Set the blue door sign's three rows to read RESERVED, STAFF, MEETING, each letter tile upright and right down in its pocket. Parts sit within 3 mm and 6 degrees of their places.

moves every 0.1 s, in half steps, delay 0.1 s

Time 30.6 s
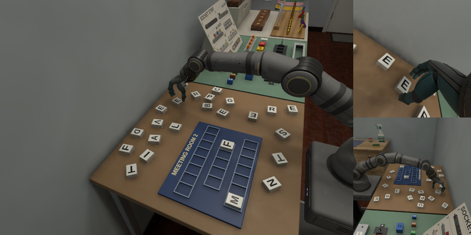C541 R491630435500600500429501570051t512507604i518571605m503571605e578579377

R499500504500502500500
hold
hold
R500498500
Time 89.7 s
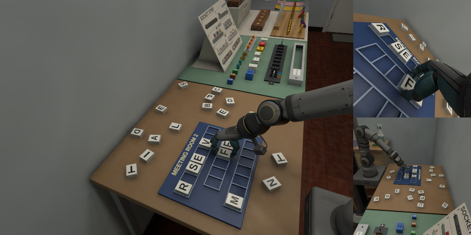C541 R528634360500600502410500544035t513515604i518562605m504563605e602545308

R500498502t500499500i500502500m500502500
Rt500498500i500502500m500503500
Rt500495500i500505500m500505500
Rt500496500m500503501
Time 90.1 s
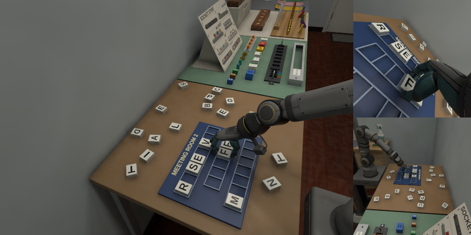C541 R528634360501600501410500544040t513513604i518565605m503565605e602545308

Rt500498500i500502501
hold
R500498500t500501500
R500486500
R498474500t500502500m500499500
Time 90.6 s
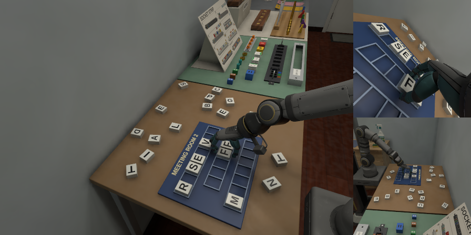C541 R528634360501600501410500544046t513509604i518568606m503568606e602545308

R488462502500502500500t500506499i499497499m500498499
R472458502t500501500i500499500m500499500
R438468504500506500500
R402484506498508500500i500501500
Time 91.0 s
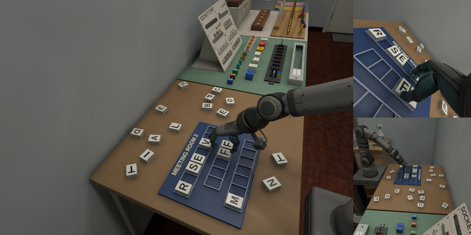C541 R526628360501600501410500544041t513513604i518566605m503567605e604544306

R371496504498510500500
R357500507498512500500
R353500505500512502500
R351502505500514502500
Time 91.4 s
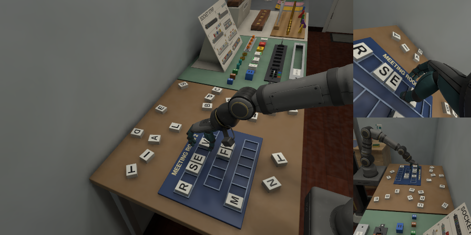C541 R506626361501600500413501549043t512511604i518567605m503567606e591547313

R353508507500514502500
R357514507500512502500
R375520506500510502500
R397520502500508502500
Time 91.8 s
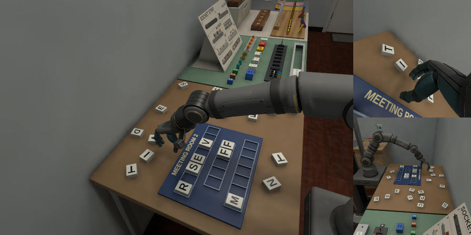C541 R480627362501600500417501556043t512511604i518567605m503567606e571557318

R432516503500506502500
R460508502
R484502503
R496500501500500502500
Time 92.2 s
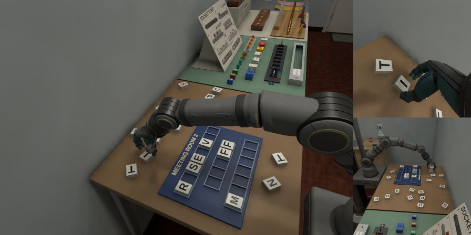C541 R466630362501600500420501560043t512511604i518567605m503567606e559568319

hold
hold
R500510502
R501522504
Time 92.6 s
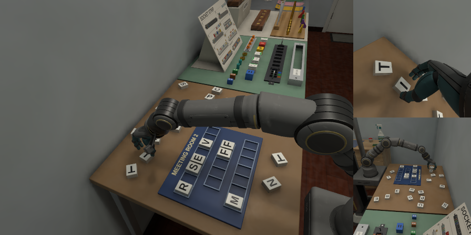C541 R465630362500600500420500560043t512511604i518567605m503567606e559568319

R503530504
R502528502t500503500i500497500m500497500
R502520502t500509500i500492500m500491500
Rt500504500i500496500m500496500
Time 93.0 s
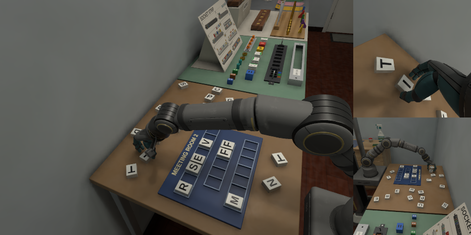C541 R465634363500600500420500560042t512512604i518567605m503567606e558569319

Rt501510499i500494499m500496499
Rt500501500i500498500m500497500
Ri500495500m500495500
Rt500507498i500495499m500497499
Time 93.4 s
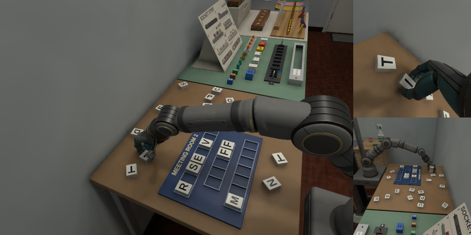C541 R465635363500600500420500560030t513519604i518561605m503561605e558569320

Rt502522494i500488497m500495498
Rt504534486i499481493m500491496
Rt504534486i499480493m500489496
R500496500t504534486i499478492m501487496
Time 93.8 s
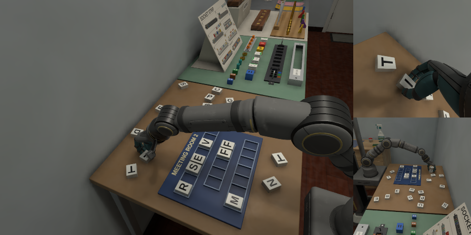C541 R465635363500600500420500560026t513520604i518559605m503559605e558569319

R500486500i500477492
R502474500
R510462496500498500500t503531488i499480493m500489496
R523456492500492500500t503528489i497483494m500490496
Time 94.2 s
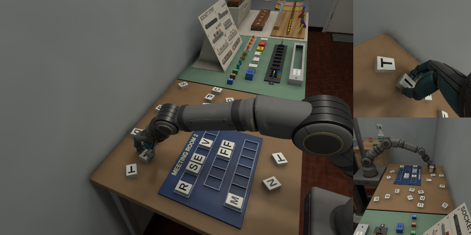C541 R465634363500600500420500560026t513520604i520558605m504559605e558569319

R554456483500480498500t503525491i497485495
R585462474501466496500t503523492i499486496m500492497
R611472470501452496500t503523493
R621482469501442494500t502522493i500486496
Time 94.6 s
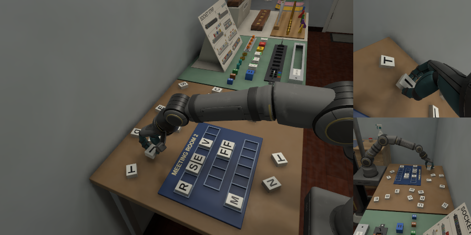C541 R473626360501600500414501551026t513520604i517559605m504559605e567560319

R627492470501436494500
R627498474501430494500i499487496
R630500477503422493500
R629500484503416493500t502524492i499485495
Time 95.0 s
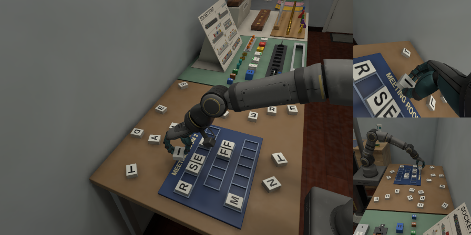C541 R495624355504600503401503516026t513520604i518559605m504559605e586550320

R630498487503408495500t503525491i499484495m500491497
R628500490501402496500t503526491
R629500496502396498500i499483495
R626502500502396498500
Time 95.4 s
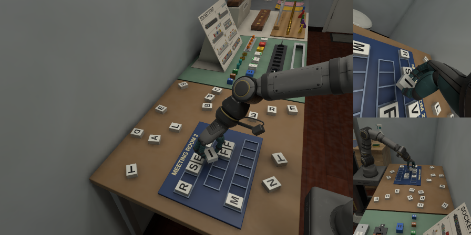C541 R518624352504600508407506463026t513520604i518559605m504559605e597546316

R614508504502404498500
R594516505502416498500
R563522504502442498500
R535524503500466500500
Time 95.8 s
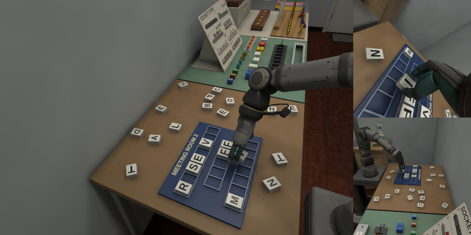C541 R538626352499599511444508418026t513520604i517559605m503559605e599546317

R514520502500484498500
R507516503
hold
hold
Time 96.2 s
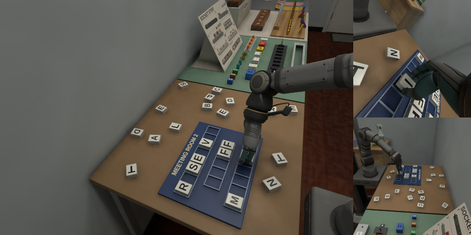C541 R543629352497599511458509410026t513520604i517559605m503559605e598547319

hold
R498506500
R500514498
R501514496
R503510493
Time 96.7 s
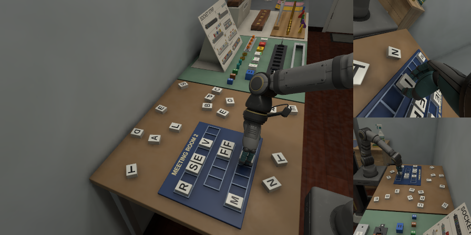C541 R543631352498599511458509410026t513520604i517559605m503559605e598547320

R502506498492502499500t502525491i500484495
R500506502485502496500
R499510506481502497500
R497512507485500496500
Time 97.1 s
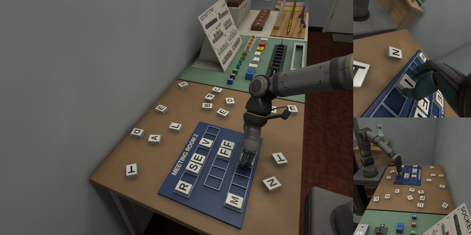C541 R543632352498600507457506410026t512520604i517559605m503559605e598547321

R497514505
R498512502
R498508502498500500500
Rt502520494i500488497m500493498
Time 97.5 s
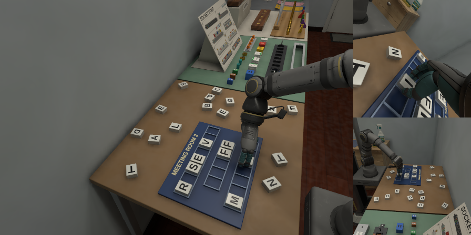C541 R543634352500600501457500410026t513520604i518558605m503559605e596549326

Rt500507498i500496499m500498499
R500506500t500499500i500501500m500501500
R500502500t500499500i500501500m500501500
R500498502t500499500i500502500m500502500
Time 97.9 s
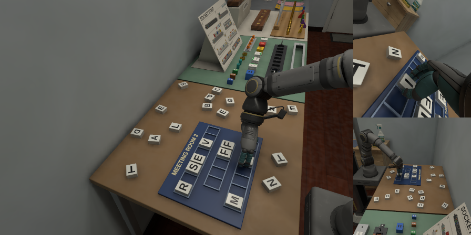C541 R543634352499600500457500410029t513518604i518560605m503559604e596549326

Rt500498500i500502500m500503501
Rt500496500i500504500m500505501
R498500500m500504500
Ri500502500m500501500
Rt500499500
